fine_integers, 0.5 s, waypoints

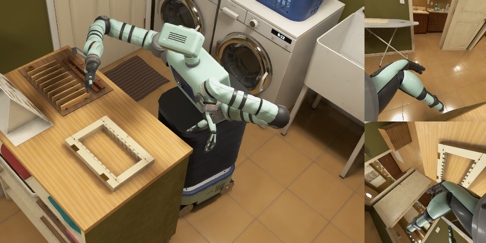R 608 -49 303, 39 76 52, 27 45 -85, 61, tips 13 -11 103, 13 89 104, 5 37 62. L 370 398 255, 72 2 -69, 26 -93 25, 81, tips 13 10 103, 18 -89 104, 3 -89 105. Base. Camera 1094 1167 1505, -43 -52 -74, -83 55 10
60753,-4919,30332,-10037,2270,-4599,6067,1273,-1057,10323,1309,8886,10390,502,3653,6249,37030,39774,25525,27259,5196,11719,8060,1269,1026,10333,1784,-8897,10429,340,-8945,10527,0,0,0

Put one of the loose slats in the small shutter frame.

66680,-32405,18120,-21942,-2590,-10998,6055,1258,-1031,10331,1384,8896,10429,482,3676,6260,37021,39722,25550,27262,5200,11743,8060,1269,1025,10334,1784,-8896,10429,340,-8945,10527,-3,-1,-1
